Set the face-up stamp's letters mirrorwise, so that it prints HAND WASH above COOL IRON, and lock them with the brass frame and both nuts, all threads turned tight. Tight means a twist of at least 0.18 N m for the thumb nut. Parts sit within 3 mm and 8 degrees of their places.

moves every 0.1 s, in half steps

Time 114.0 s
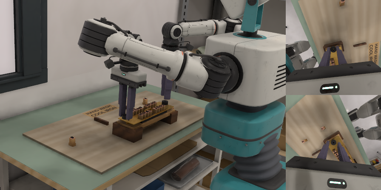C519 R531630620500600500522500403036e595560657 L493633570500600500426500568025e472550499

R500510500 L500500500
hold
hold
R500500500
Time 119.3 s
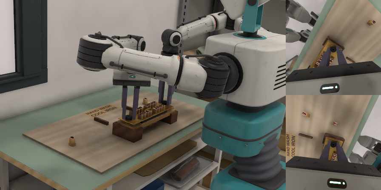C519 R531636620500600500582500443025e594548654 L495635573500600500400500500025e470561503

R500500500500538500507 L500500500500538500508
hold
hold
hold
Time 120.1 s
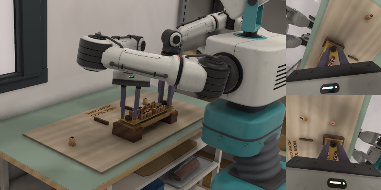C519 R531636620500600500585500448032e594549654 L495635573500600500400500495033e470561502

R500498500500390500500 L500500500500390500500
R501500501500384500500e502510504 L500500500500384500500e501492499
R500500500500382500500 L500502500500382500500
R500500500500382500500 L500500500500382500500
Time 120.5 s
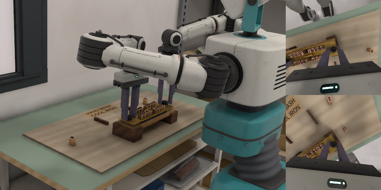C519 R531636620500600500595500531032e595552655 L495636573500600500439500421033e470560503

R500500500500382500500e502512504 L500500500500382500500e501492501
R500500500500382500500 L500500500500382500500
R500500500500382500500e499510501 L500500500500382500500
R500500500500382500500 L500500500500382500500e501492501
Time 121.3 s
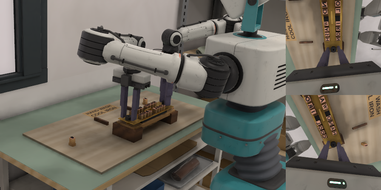C519 R531636620500600500449500586032e595557657 L495636573500600500591500458033e471557503

R500502500500382500500 L501500499500382500500
R500500500501382501500 L500500500500382500500e501490501
R500500500500382500500 L500500500500382500500
R500500500500382500500 L500500500500382500500e501488499
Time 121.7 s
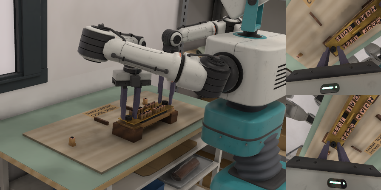C519 R531636620500600500401500514032e595559657 L495635573499600500589500545033e471555503

R500500500500382500500 L500502500501382499500
R500500500500382500500e501504501 L500500500501382499500
R499500501500382500500 L500498500500382500500
R499500501500386500500 L500498500500386500500e504484504
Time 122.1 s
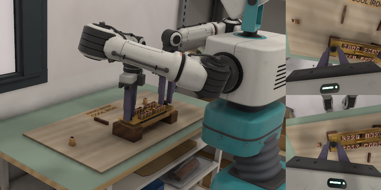C519 R531636620500600500427500431032e595561657 L495635573500600500521500598033e471554503

R500500500500394500500 L500500500500394500500
R500500500499422501481e500502500 L500500500500422500481
R500500500499464501500 L500502500500464500500
hold
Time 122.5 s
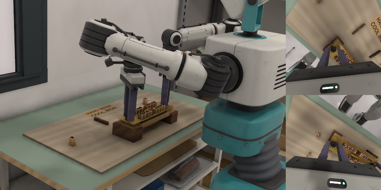C519 R530636620500600500476500403032e595561657 L495635573499600500465500594033e472551504

L500500500
hold
hold
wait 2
R500500500501542499500 L500500500500540500500
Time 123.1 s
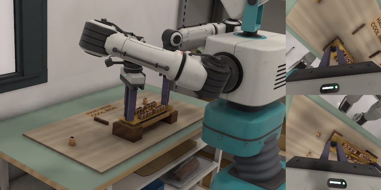C519 R530636620500600500475500403025e596561657 L495636573499600500465500594025e472551504

R500500500501584499500 L500500500500584500500
R500500500500606500500e500492500 L500500500500606500500e498508496
R501500499500614500500 L500500500499614499500
R501500499500616500500e497492497 L500500500499618499500
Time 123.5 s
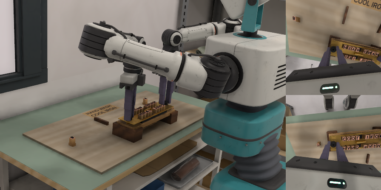C519 R531636620500600500416500445025e595561657 L495636573500600500537500593025e471554503

R500502500500618500500 L500500500500618500500
R500502500500618500500e497490497 L500500500500618500500e499504499
R500502500500618500500 L500500500500618500500
R500502500500618500500 L500500500500618500500
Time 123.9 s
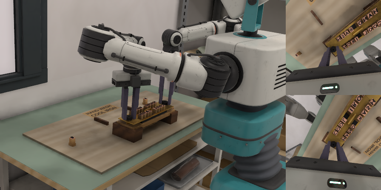C519 R531636620500600500405500531025e595559657 L495636573500600500596500529025e471555503

R499502499500618500500e497490497 L500500500500618500500e500506500
R499502499500618500500 L500500500500618500500
R499502499500618500500 L500500500500618500500
R499502499500618500500e500488497 L500500500500618500500e499506501
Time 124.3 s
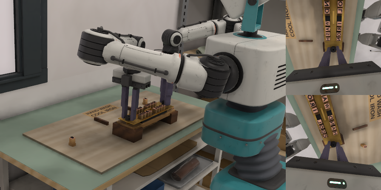C519 R531636620500600500465500594025e595557657 L495636573500600500582500443025e471558503

R499502499500618500500 L500500500500618500500
R500502500500618500500 L500500500500618500500
R500502500499618501500e500488497 L500500500500618500500e500504500
R500502500500618500500 L500500500500618500500
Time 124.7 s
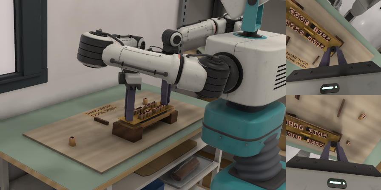C519 R531636620500600500551500586025e595554656 L495636573500600500507500400025e470559503

R500502500500618500500 L501500499500620500500
R500502500500620500500e500488497 L501500499500620500500e499504499
R500502500500620500500 L501500499500618500500
R500502500500618500500e498488496 L500500500500618500500
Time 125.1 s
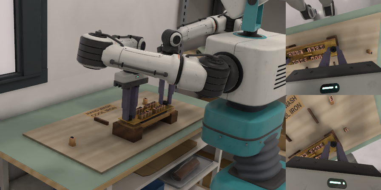C519 R531636620500600500599500513025e595552655 L495636573500600500426500432025e470560503

R500502500500616500500 L500500500500616500500
R500502500500610500500e500484494 L500500500500610500500e500500500
R500502500500596500510 L500500500500596500510
R500502500500558500508 L500500500500558500507
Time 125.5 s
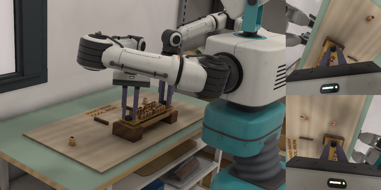C519 R531636620500600500578500437025e594549654 L495636573500600500400500508025e470561503

R500502500500520500500 L500500500500520500500
hold
R500500500500492500500 L500500500500492500500
R500498500500458500500 L500500500500458500500
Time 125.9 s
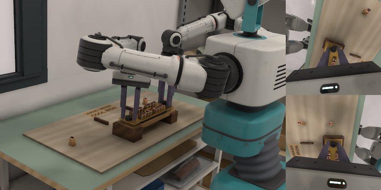C519 R531636619500600500573500432033e594549654 L495636573500600500401500514032e470561502

R500498500500420500500e502508504 L500500500500420500500e500494500
R500500500500396500500 L500500500500396500500
R500500500500386500500 L500500500500386500500
R500500500500382500500e504512504 L500500500500382500500e500492503
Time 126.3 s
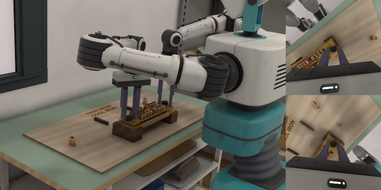C519 R531636619500600500600500497033e594552655 L496636573500600500416500445032e470561503

R499500501500382500500 L500500500500382500500
R499500501500382500500e504508504 L500500500500382500500
R500500500500382500500 L500500500500382500500e501492501
R501500499500382500500 L500500500500382500500
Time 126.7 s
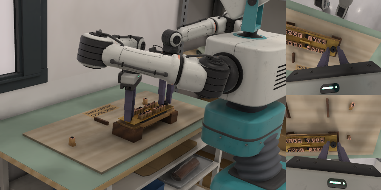C519 R530636620500600500564500576033e595554656 L495636573500600500491500400032e470559503

R500500500500382500500 L500500500500382500500
R500500500500382500500e500510503 L500500500500382500500e501490501
R500502500500382500500 L500500500500382500500
R500500500500382500500 L500500500500382500500
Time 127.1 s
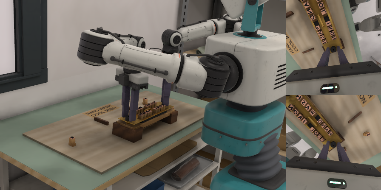C519 R531636619500600500480500598033e595557657 L495636573500600500572500431032e471557503

R500500500500382500500e500506500 L500500500500382500500e501492501
R500500500501382501500 L500500500500382500500
R500500500501382501500 L500500500500382500500
R500500500500382500500e499506501 L500500500500382500500e503490503
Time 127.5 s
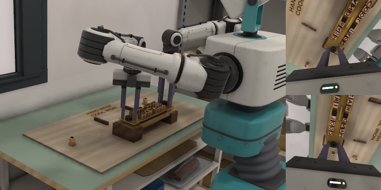C519 R531636619500600500411500546033e595559657 L495636573500600500599500513032e471557503

R499500501500382500500 L500500500500382500500
R500500500500382500500 L500500500500382500500
R500500500500382500500e500506500 L500500500501382499500e501490499
R500500500500382500500 L500500500501382499500
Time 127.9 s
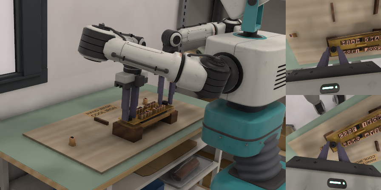C519 R531636620500600500409500459033e595560657 L495636573500600500552500586032e471554503

R500500500500384500500 L500500500500384500500
R500500500500390500500e501504501 L500500500500390500500e503490503
R500500500500404500481 L500500500500404500481
R500500500500442500500 L501500499500442500500
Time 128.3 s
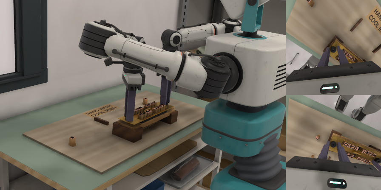C519 R531636620500600500467500405033e595562657 L495636573500600500473500596032e472552504

L500500500500480500500
hold
hold
R500500500499500501500
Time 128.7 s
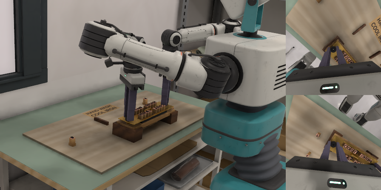C519 R531636620500600500476500403024e595562657 L495636573500600500465500594023e472552504

hold
hold
R500500500500542500500 L500500500500542500500
R500500500500584500500e500492500 L500500500500584500500e499504499
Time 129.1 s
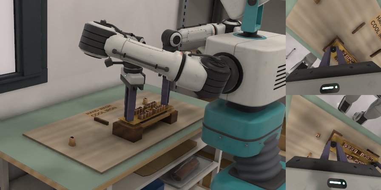C519 R531636620500600500464500407024e595562657 L495636573500600500477500597023e472553503

R500500500500606500500 L500500500500606500500
R500502500500614500500 L500500500500614500500
R500502500500618500500e501490499 L500500500500618500500e499506499
R500502500500618500500 L500500500500618500500
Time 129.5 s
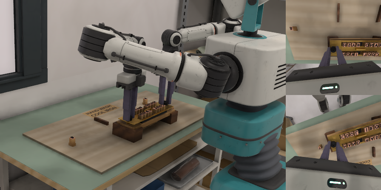C519 R531636620500600500406500465024e595560657 L495636573500600500557500582023e471554503

R500502500500618500500 L500500500500618500500
R500502500500618500500e500492497 L500500500500618500500e499504499
R500502500500618500500 L500500500500618500500
R500502500500618500500 L500500500500618500500
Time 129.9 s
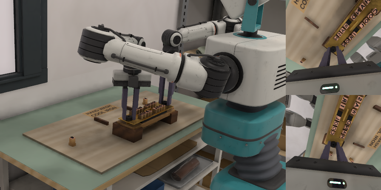C519 R531636620500600500414500551024e595559657 L495636573500600500600500507023e471556503

R500502500500618500500e497492497 L500500500500618500500
R500502500500618500500 L500500500500618500500
R500502500500618500500e498488496 L500500500500618500500e499506501
R500502500500618500500 L500500500500618500500
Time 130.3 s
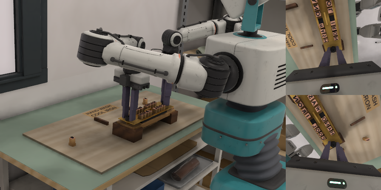C519 R531636620500600500487500599024e595556656 L495636573500600500568500426023e470558503

R500502500500618500500 L500500500500618500500e500500500
R500502500500618500500 L500500500500618500500
R500502500500618500500e498486496 L500500500500618500500
R500502500500618500500 L500500500500618500500
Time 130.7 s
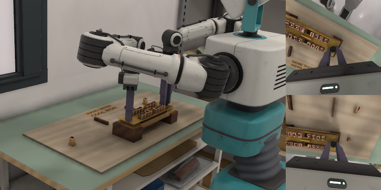C519 R531636620500600500569500572024e595554656 L495636573500600500485500401023e470559503

R500502500500618500500 L500500500500620500500e499506499
R500502500500618500500 L500500500500620500500
R500502500500618500500e498484496 L500500500500618500500e500502500
R500502500500618500500 L500500500500616500500
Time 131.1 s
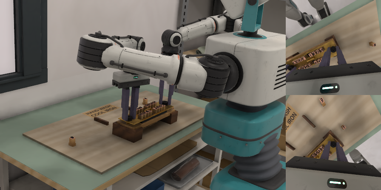C519 R531636619500600500600500491024e594551655 L495636573500600500413500451023e470561503

R500502500500610500500 L500500500500610500500
R500502500500596500510e501488496 L500500500500596500510e497502497
R500502500500558500509 L500500500500558500509
R500502500500520500500 L500500500500520500500
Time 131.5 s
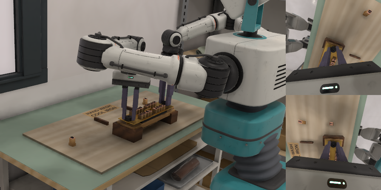C519 R531636620500600500573500431030e594549654 L495636573500600500401500515023e470561503

hold
R500498500500492500500 L500500500500492500500
R500498500500458500500 L500500500500458500500
R500500500500420500500 L500500500500420500500
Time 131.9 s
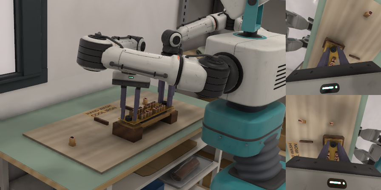C519 R531636619500600500580500441034e594550654 L495636573500600500400500503032e470561503

R500500500500396500500e502510504 L500500500500396500500e501492499
R500500500500386500500 L500500500501386501500
R500500500500382500500 L500500500501382501500
R500502500500382500500e502512504 L500502500500382500500e501494501
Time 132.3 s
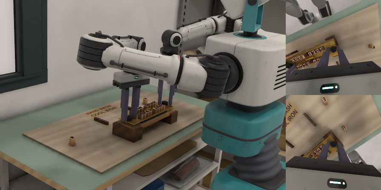C519 R531636619500600500598500520033e595553655 L495636573500600500431500428032e470561502

R499500501500382500500 L500500500500382500500
R500500500500382500500e499510501 L500500500500382500500
R500500500500382500500 L500500500500382500500
R500500500500382500500 L500500500500382500500e501490501
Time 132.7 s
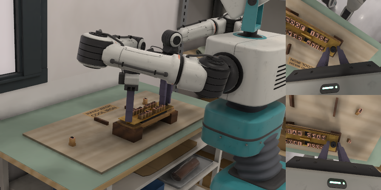C519 R530636620500600500546500589033e595555656 L495636573500600500513500401032e470559503

R501500501500382500500 L501500501500382500500
R500500500500382500500e501504501 L500500500500382500500
R500500500500382500500 L500500500500382500500e501492501
R500500500500382500500 L500500500500382500500
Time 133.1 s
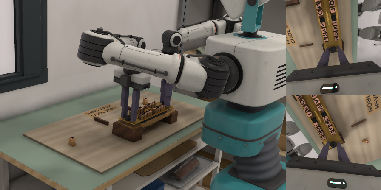C519 R531636620500600499459500591033e595557657 L495636573500600500586500448032e471557503

R500500500500382500500 L500500500500382500500e501490501
R500500500501382501500 L500500500500382500500
R500500500501382501500e501504501 L500500500500382500500
R500500500500382500500 L500500500501382499500
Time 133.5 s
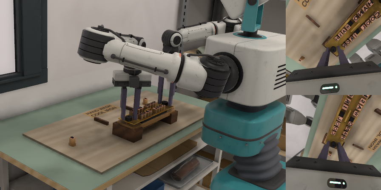C519 R531636620500600500403500525033e595559657 L495636573500600500594500535032e471556503

R500500500500382500500 L500500500501382499500e503488500
R500500500500382500500 L500500500500382500500
R500500500500382500500e501504501 L500500500500382500500
R499500501500384500500 L500500500500384500500
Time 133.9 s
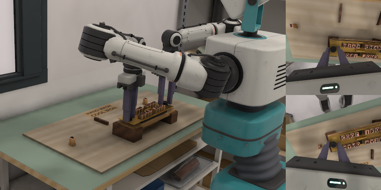C519 R531636620500600500420500440033e595561657 L495636573500600500532500595032e471554503

R500500500500390500500 L499500499500390500500e501490499
R500500500500404500481 L500500500500404500481
R500500500500442500500 L501500501500442500500
L500500500500480500500
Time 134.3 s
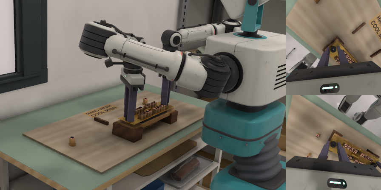C519 R531636620500600500475500403033e595562657 L495636573500600500466500594032e472553504

hold
hold
hold
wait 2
R500500500500540500500e504490501 L500500500500542500500
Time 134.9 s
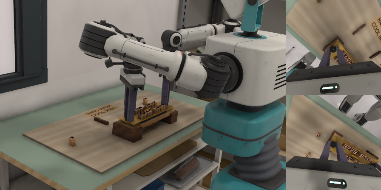C519 R531636620500600500475500403025e595562657 L495636573500600500465500594025e472553504

R500500500500584500500 L500500500500584500500
R500500500500606500500 L500500500500604500500e498504496
R500500500500614500500 L500500500500614500500
R500500500500618500500e499494499 L500500500500618500500
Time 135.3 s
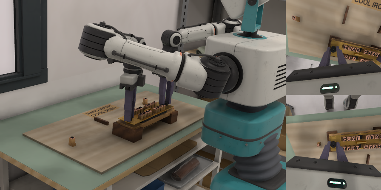C519 R531636620500600500417500445025e595561657 L495636573500600500537500593025e471554503

R500500500500618500500 L500500500500618500500
R500500500500618500500e501488499 L500500500500618500500
R500500500500618500500 L500500500500618500500e500506500
R500500500500618500500 L500500500500618500500
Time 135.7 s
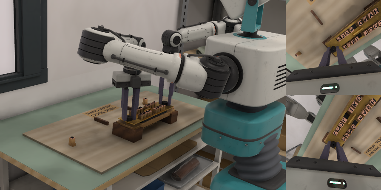C519 R531636620500600500405500531025e595559657 L495636573500600500596500529025e471556503

R500500500500618500500 L500500500500618500500
R500500500500618500500 L500500500500618500500e500504503
R500500500500618500500 L500500500500618500500
R500500500500618500500e500486497 L500500500500620500500
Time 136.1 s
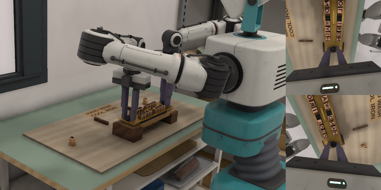C519 R531636620500600500465500594025e595558657 L495636573500600500583500444025e471558502

R500500500500618500500 L500500500500620500500
R500500500500618500500 L500500500499618501500e500502506
R500500500500618500500 L500500500499618501500
R500500500500618500500e494488495 L500500500500618500500
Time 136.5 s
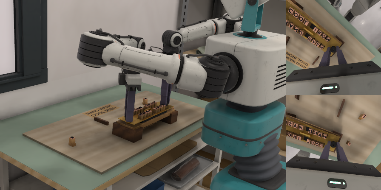C519 R531637620500600500551500586025e595555656 L495636573500600500507500400025e470559503

R500500500500618500500 L500500500500618500500
R500500500500618500500e498486496 L500500500500618500500e500502500
R500500500499618499500 L500500500500618500500
R500500500500618500500 L500500500500618500500
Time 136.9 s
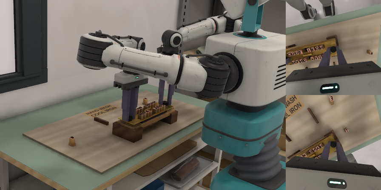C519 R531637620500600500599500514025e595553655 L495636573500600500426500432025e470560503

R500500500500618500500e498484496 L500500500500616500500e501504501
R500502500500610500500 L500500500500610500500
R500502500500596500510 L500500500500596500510
R500500500500558500507 L500500500500558500507
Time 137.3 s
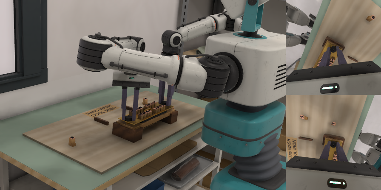C519 R531637620500600500578500437025e594550655 L495636573500600500400500507025e470562502

R500500500500520500500 L500500500500520500500
hold
hold
hold
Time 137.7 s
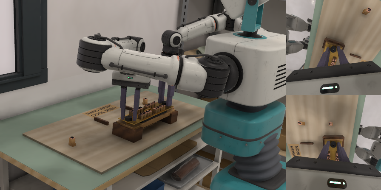C519 R531637620500600500572500430032e594550654 L495636573500600500401500516032e470562502

R500500500500492500500 L500500500500492500500
R500500500500458500500e500500500 L500500500500458500500e501492501
R500500500500420500500 L500500500500420500500
R500500500500396500500 L500500500500398500500
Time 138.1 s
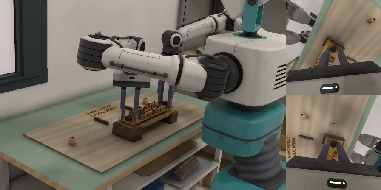C519 R531637620500600500590500456032e594551655 L495636573500600500401500485032e470561502

R500502500500386500500e502512504 L500500500500386500500e501494501
R500502500500384500500 L500500500500382500500
R500500500500382500500 L500500500500382500500
R500498500500382500500e500510503 L500500500500382500500e501492501
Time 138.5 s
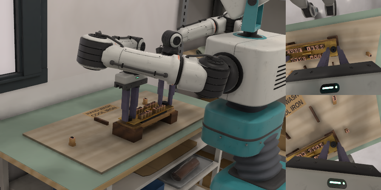C519 R531637619500600500591500541032e595554656 L495636573500600500449500414032e470561502

R500500500500382500500 L500500500500382500500
R500500500500382500500 L501500499500382500500
R500500500500382500500e499508501 L501500499500382500500e501492501
R500500500500382500500 L500500500500382500500
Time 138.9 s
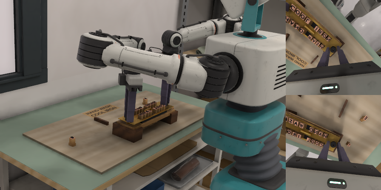C519 R531637620500600500525500597032e595556656 L495636573500600500535500406032e470559502

R500500500500382500500 L500500500500382500500
R500500500500382500500e500506500 L500500500499382499500e502492504
R499500501501382501500 L500500500499382499500
R500500500501382501500 L500500500500382500500
